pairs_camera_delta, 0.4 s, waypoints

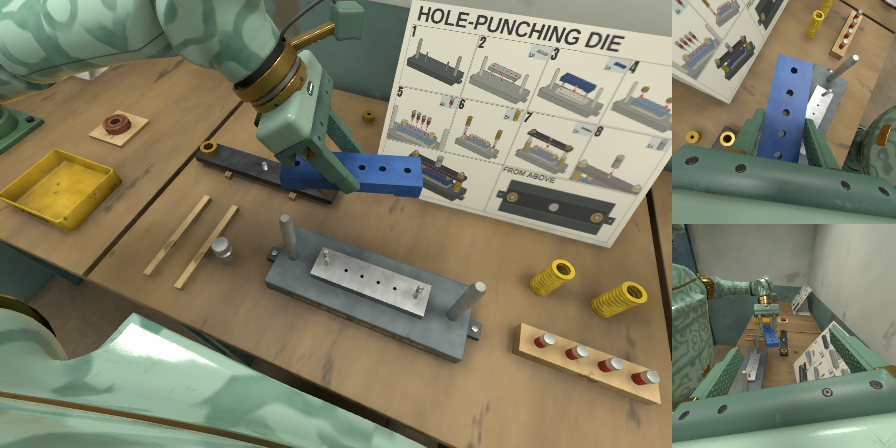R 383 -94 181, -91 -28 30, 35 -91 23, 110. L 16 -71 390, 57 49 66, -8 83 -55, 48. Base. Camera 1331, 0 -55 -84

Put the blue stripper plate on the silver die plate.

R: position x=+0 y=+1 z=-1 rotation rx=+0.1 ry=+0.0 rz=+0.0 | L: position x=+29 y=+99 z=+2 rotation rx=+0.2 ry=+9.8 rz=+13.9 grip=-14 | base forward=+0 left=+0 turn_left=+0.0
